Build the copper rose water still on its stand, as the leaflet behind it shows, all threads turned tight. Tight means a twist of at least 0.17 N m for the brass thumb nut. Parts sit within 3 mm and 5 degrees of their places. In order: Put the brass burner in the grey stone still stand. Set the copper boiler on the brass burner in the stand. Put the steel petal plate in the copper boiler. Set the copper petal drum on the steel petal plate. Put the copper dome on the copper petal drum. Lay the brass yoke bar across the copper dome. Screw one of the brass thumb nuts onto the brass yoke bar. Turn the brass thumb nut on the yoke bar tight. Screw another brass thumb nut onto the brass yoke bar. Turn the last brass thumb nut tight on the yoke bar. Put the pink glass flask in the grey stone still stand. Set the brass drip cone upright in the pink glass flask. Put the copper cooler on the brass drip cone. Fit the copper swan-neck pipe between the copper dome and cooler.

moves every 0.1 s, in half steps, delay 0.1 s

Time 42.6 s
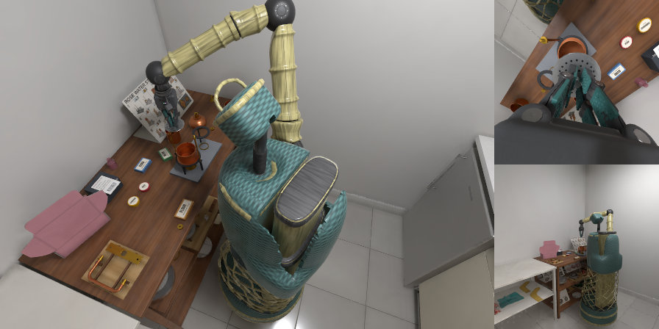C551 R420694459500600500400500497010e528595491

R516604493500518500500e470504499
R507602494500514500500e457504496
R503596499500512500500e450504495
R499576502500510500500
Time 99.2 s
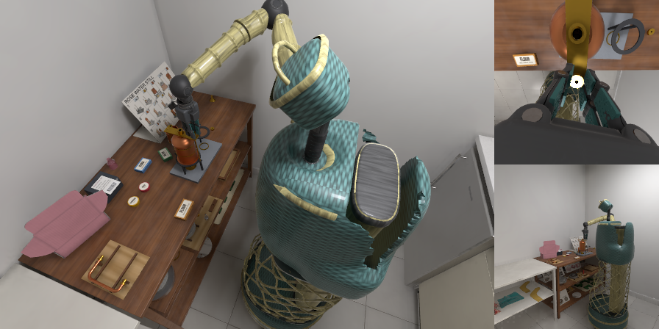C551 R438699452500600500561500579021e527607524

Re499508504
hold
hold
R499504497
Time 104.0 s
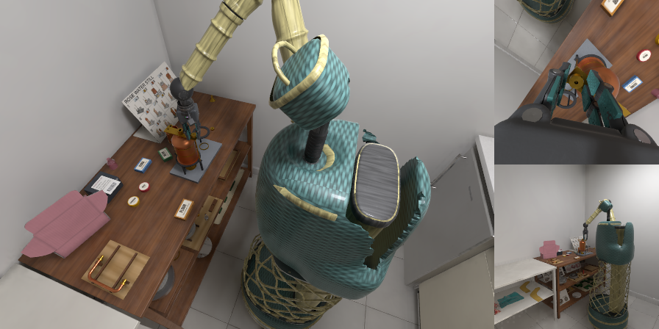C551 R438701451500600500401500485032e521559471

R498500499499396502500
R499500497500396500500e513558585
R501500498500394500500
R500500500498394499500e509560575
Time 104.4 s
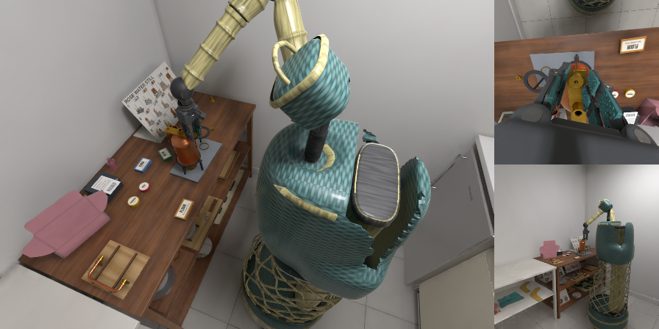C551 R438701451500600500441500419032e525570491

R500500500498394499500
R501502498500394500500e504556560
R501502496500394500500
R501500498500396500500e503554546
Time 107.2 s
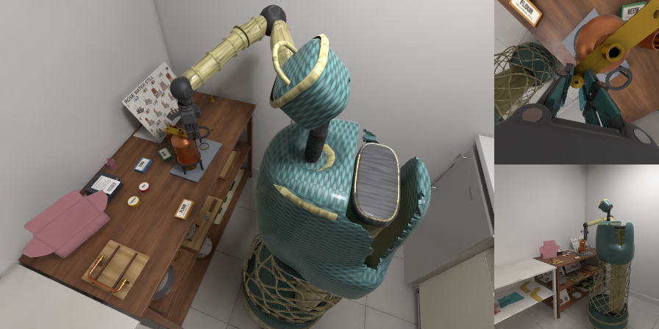C551 R438701452500600500488500599021e526616528

R498500499502602501500
R498500499502606501500e501474487
R498500499502608501500
R498500499502608501500
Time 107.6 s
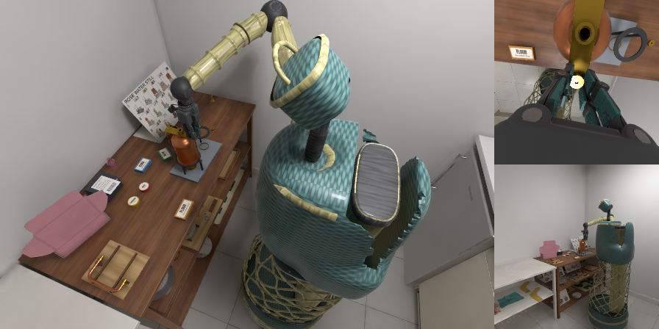C551 R438701452500600500559500581021e526611526

R498500499502606501500e501468481
R498500499502606501500
R498500499500606500500e500466478
R498500499501606498500
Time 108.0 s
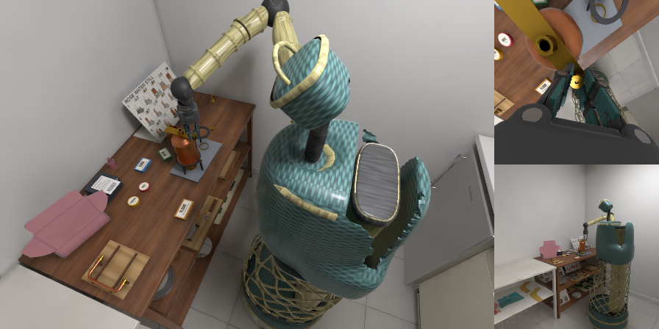C551 R438701452500600500599500515021e527604522

R498500499503606499500e497462475
R498502499503606499500
R498502499501606498500
R498502499500606500500e499454465
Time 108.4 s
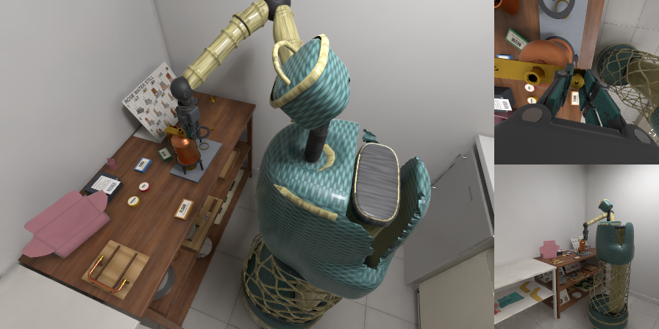C551 R438701452500600500580500440021e527596517

R498502499502606501500e497456464
R498502499501606498500
R498502499501606498500e495448453
R498502499503606499500
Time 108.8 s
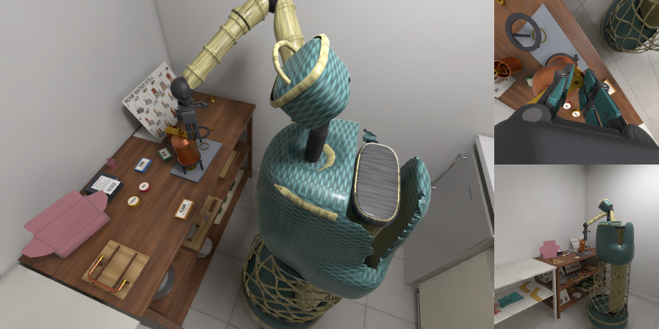C551 R438701452500600499513499401021e527586509

R498502499502604501500e491444441
R500502500503604499500
R500502500503606499500e489442426
R500502500503606499500
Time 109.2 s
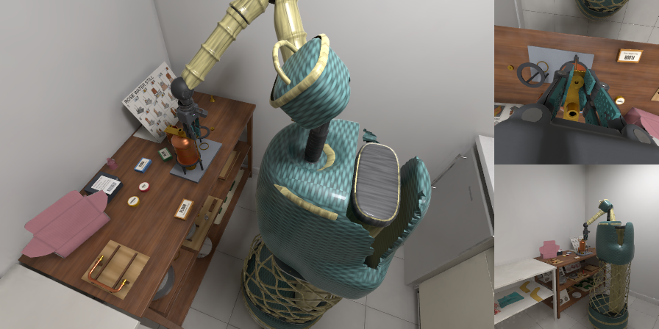C551 R438701452500600499439499421021e525574496

R498502499503606499500e483444413
R498502499503606499500
R500502500503606499500e478450405
R500502500503604499500
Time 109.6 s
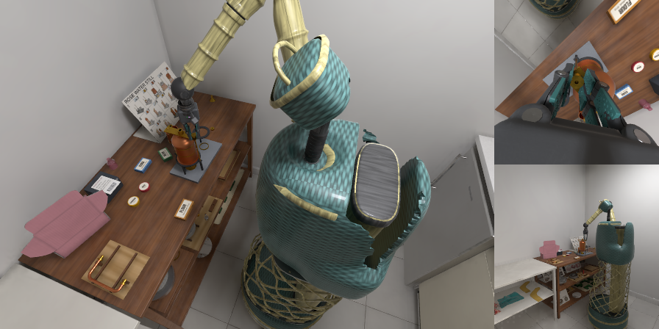C551 R438701452499600499401499488021e523562479

R500502500501606498500e474460399
R500502500501606498500e472466398
R500502500501606496500e469472399
R498502499501598496500
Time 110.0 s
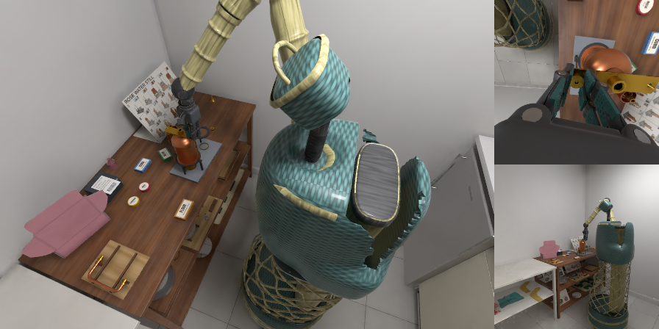C551 R438701452499600499428500570021e517552454

R498502499503560499500e481490439
R500502500503520499500
R500502500
R500502500500500500500
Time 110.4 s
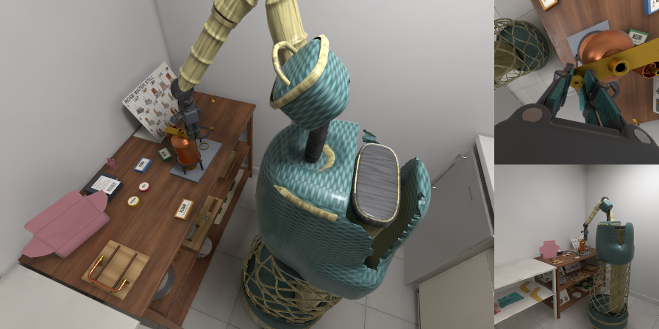C551 R438701452500600500450500586021e515551446

R500502500500500500511
hold
hold
hold
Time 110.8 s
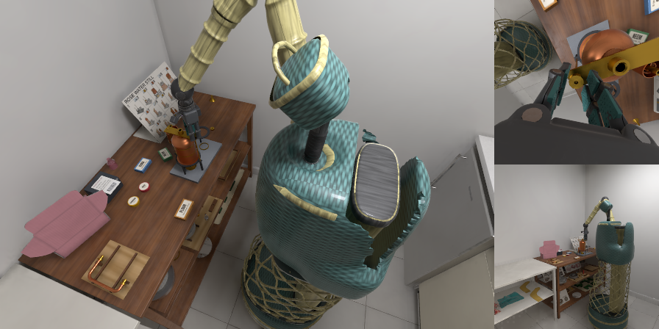C551 R438701452500600500450500587032e514551446

R499498497500492500500
R499500497500454500500
R500500500500416500500e518516574
R501500503500398500500
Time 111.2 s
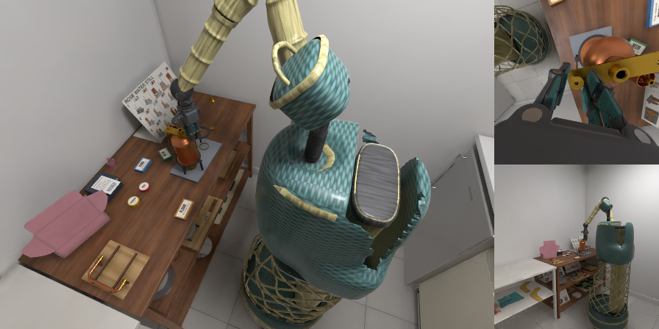C551 R438701451500600500432500573032e515552449

R501500503500394500500e524532600
R501500498500394500500
R499500497498394499500e523544600
R499500497498394499500e519550598
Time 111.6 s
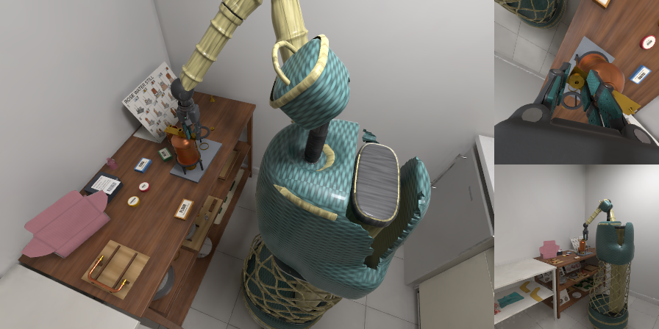C551 R438701452500600500400500502032e520558470

R500500500500396500500
R500500500500394500500e515554586
R499500497498394499500
R500500500498394499500e512560578
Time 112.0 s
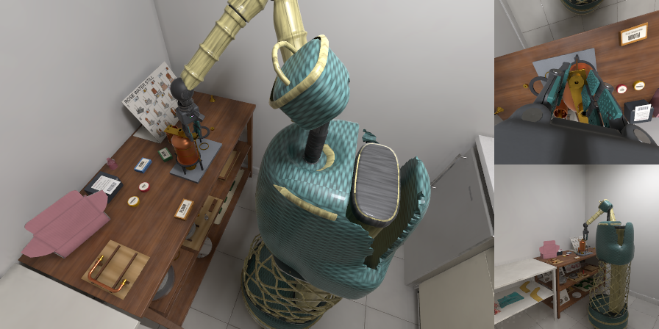C551 R438701451500600500436500424032e525572493

R500500500500394500500
R501500498500396500500e507556563
R500500496500394500500
R498500499498394499500e505554552
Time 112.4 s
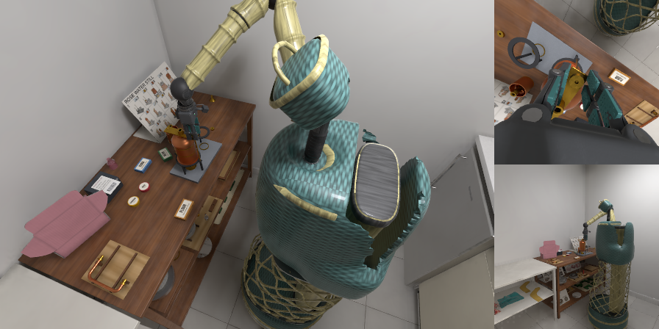C551 R438701452500600500500500400032e526581504

R500500500498396499500
R500500500500396500500e503550542
R501500498500394500500
R501500498498394499500
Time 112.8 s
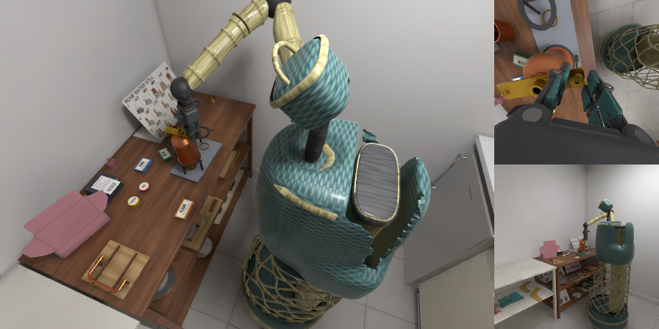C551 R438701452500600500571500429032e527592514

R501500498498394499500e501544530
R498500499500394500500
R498500499500394500500e500540528
R501500498500396500500
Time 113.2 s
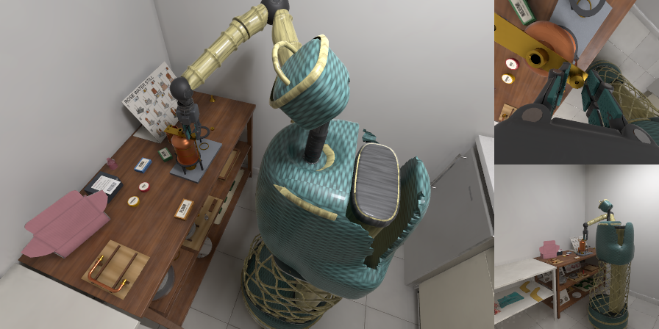C551 R438701452500600500600500501032e527601520

R501500498498394499500
R501500498498394499500e501534520
R500500500500394500500
R500500500500394500500e500532517
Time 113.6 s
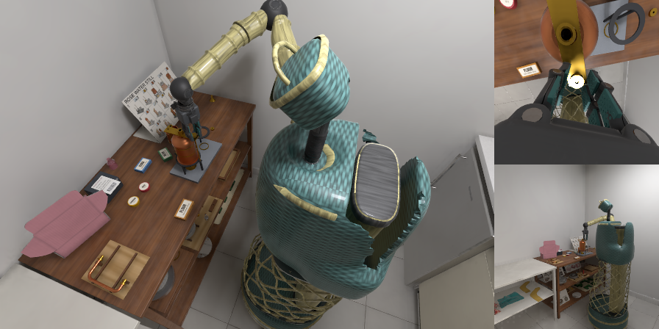C551 R438701452500600501562499579032e526610525

R499498497498394499500
R499500497498396499500
R498500499499402502500e499526513
R500500500500438500500
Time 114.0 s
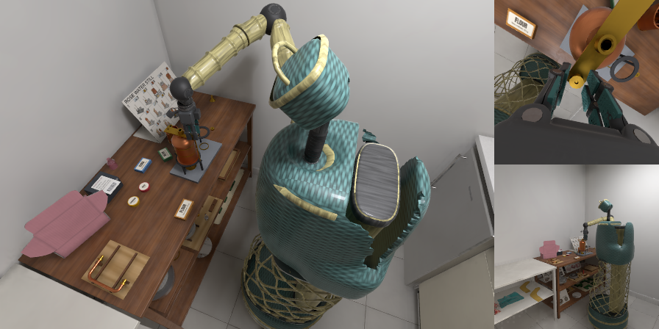C551 R438701452500600500498500600032e526614527

R502500501500478500500
hold
R499500497500500500468
R499500497
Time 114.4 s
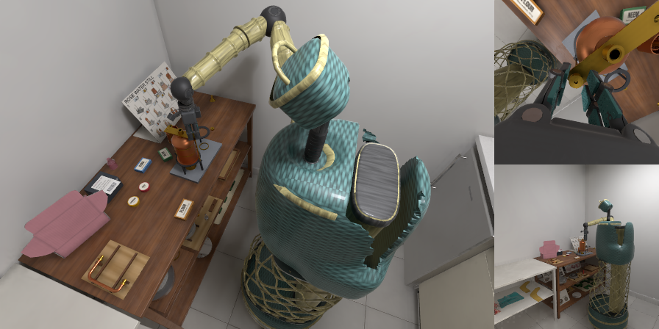C551 R438701452500600500479500598032e526617529

hold
hold
R500500500500508500500
R500500500500544500500
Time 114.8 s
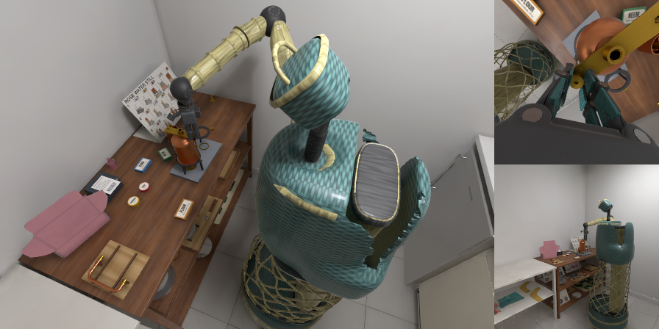C551 R438701452500600500480500598021e526617529

R500500500500584500500e503482493
R500500500500602500500
R501500498500604500500e503474488
R501500498502604501500
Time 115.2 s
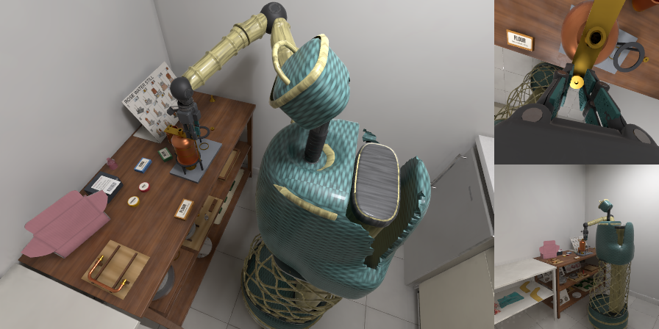C551 R438701452500600500549500587021e526611526

R501500498500604500500e503474486
R501500498500606500500
R501500498501606498500e497468480
R499500497501604498500
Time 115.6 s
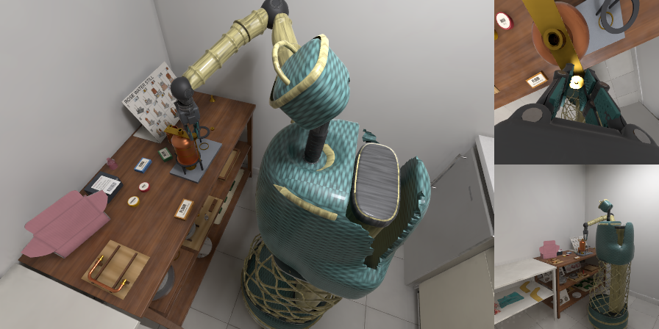C551 R438701452500600500596500527021e527605523

R499500497501604498500e498466478
R499500497503604499500e498466478
R499500497503606499500
R499500497500606500500e497458471
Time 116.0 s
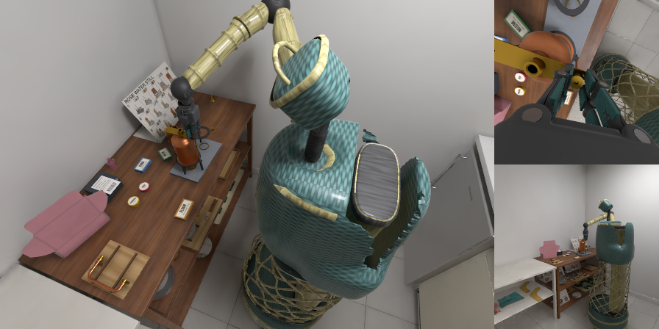C551 R438701452500600500592500460021e527599519

R499500497500606500500
R499500497500604500500e497456464
R498500499503604499500
R498500499503604499500e494452455
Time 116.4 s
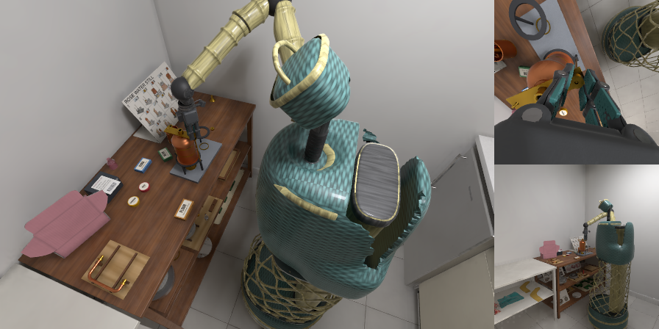C551 R438701452500600499536499407021e527590512

R498500499502604501500
R498500499502606501500e494446446
R498500499503606499500
R498500499503604499500e489442431
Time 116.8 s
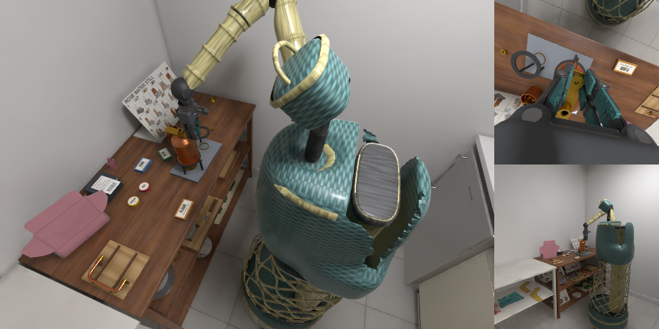C551 R438701452500600499450499413021e526576499

R498500499503604499500
R498500499503606499500e485444419
R498500499503606499500
R500500500503604499500e481448408
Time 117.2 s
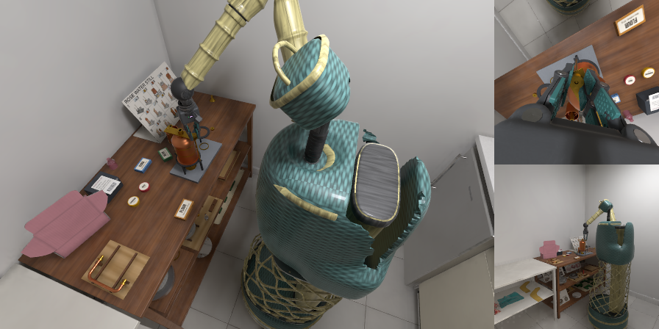C551 R438701451500600499403499475021e523564482

R500500500503604499500
R500502500503606499500e476456400
R500502500503604499500
R500502500503604499500e472468398
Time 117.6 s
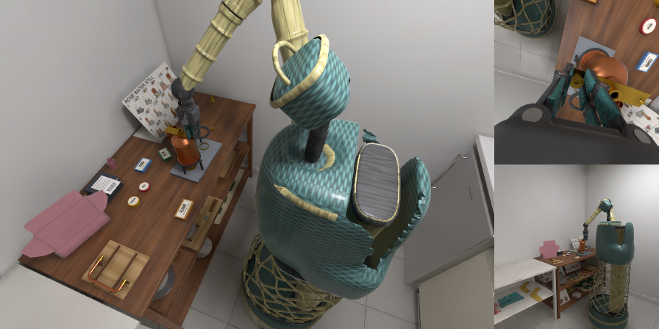C551 R438701451499600499409500542021e520557468

R500502500503598499500
R500500500501562498500
R500500500501522498500
hold
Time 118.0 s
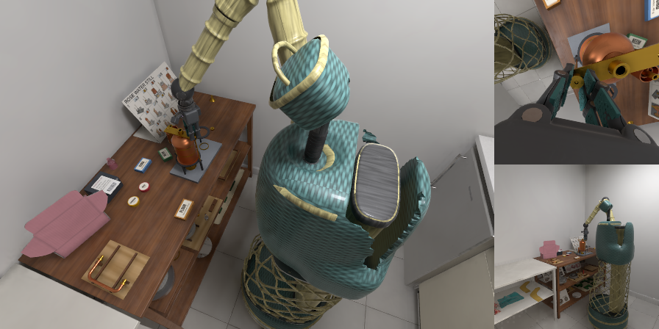C551 R438701452499600500446500584021e516552450

hold
R500500500501500498511
hold
hold
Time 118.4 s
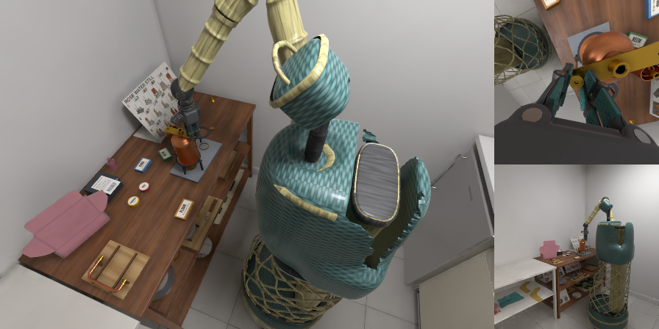C551 R438701452500600500447500584033e515551449

hold
R500500500500476500500
R501500498500434500500e517516565
R500500500500404500500
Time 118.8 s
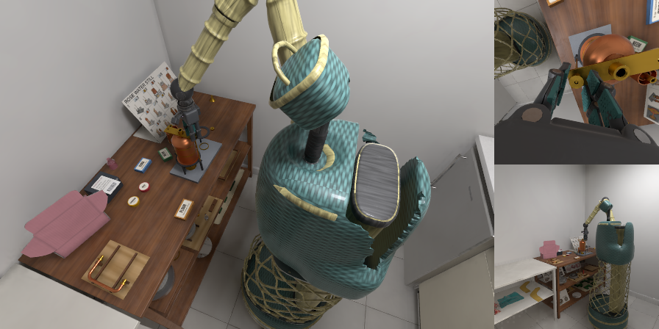C551 R438701451500600500435500576032e515552451

R501500503500396500500e523532598
R500500500498394499500
R499500497498394499500e521544599
R499500497499396502500e519548594
